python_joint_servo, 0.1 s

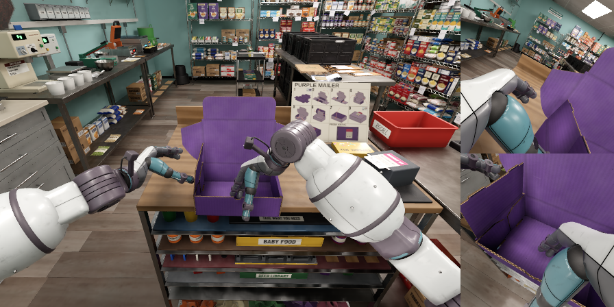R joints 75 30 -40 105 58 -91 51, 715 -30 50, -33 34 -88, 94 17 -29, 119, tips 21 -14 152, 30 130 154, 6 130 154. L joints 74 57 -56 115 23 -35 117, 801 148 120, 41 -79 -46, -91 -41 -10, 118, tips 22 8 152, 30 -130 153, 6 -130 154. Torso joints 438. Base. Head 0 31. Camera 223 0 516, 85 0 -52, 0 -100 0
right.servo_j([1.308, 0.519, -0.704, 1.831, 1.005, -1.582, 0.889])
right.gripper.move(0.119)
right.move_thumb(0.021, -0.014, 0.152)
right.move_index(0.030, 0.130, 0.154)
right.move_middle(0.006, 0.130, 0.154)
left.servo_j([1.298, 0.998, -0.970, 2.000, 0.399, -0.611, 2.039])
left.gripper.move(0.118)
left.move_thumb(0.022, 0.008, 0.152)
left.move_index(0.030, -0.130, 0.153)
left.move_middle(0.006, -0.130, 0.154)
torso.move(0.438)
base.move(0.000, 0.000, 0.000)
head.move(0.000, 0.548)

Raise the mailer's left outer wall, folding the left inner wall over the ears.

right.servo_j([1.309, 0.511, -0.707, 1.803, 1.027, -1.598, 0.887])
right.move_middle(0.003, 0.135, 0.154)
left.servo_j([1.362, 1.001, -1.022, 1.976, 0.554, -0.620, 1.985])
left.gripper.move(0.109)
left.move_thumb(0.023, 0.003, 0.154)
left.move_index(0.030, -0.125, 0.154)
left.move_middle(0.006, -0.125, 0.154)
